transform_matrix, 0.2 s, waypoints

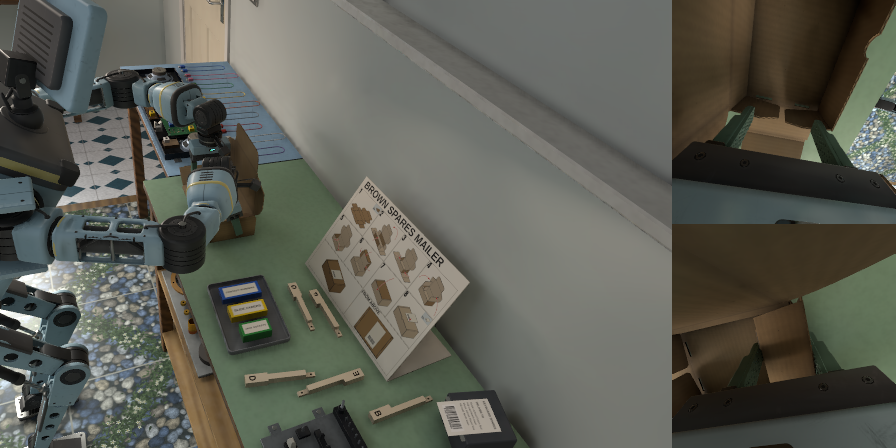R 599 -103 37, 27 9 -96, -2 -99 -10, 59. L 585 86 78, 0 0 -100, -100 3 0, 80. Base. Camera 174 -1268 1017, 44 66 -61, 88 -45 14
right matrix: 0.963 -0.024 0.268 0.599 -0.049 -0.995 0.090 -0.103 0.264 -0.100 -0.959 0.037; gripper: 0.059
left matrix: -0.033 -0.999 -0.003 0.585 -0.999 0.033 -0.004 0.086 0.004 0.003 -1.000 0.078; gripper: 0.080
base: 0.000 0.000 0.000

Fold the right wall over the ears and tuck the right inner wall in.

right matrix: 0.966 -0.024 0.258 0.600 -0.024 -1.000 -0.002 -0.114 0.258 -0.004 -0.966 0.019; gripper: 0.041
left matrix: -0.034 -0.999 -0.017 0.585 -0.999 0.034 -0.003 0.086 0.003 0.017 -1.000 0.064; gripper: 0.081
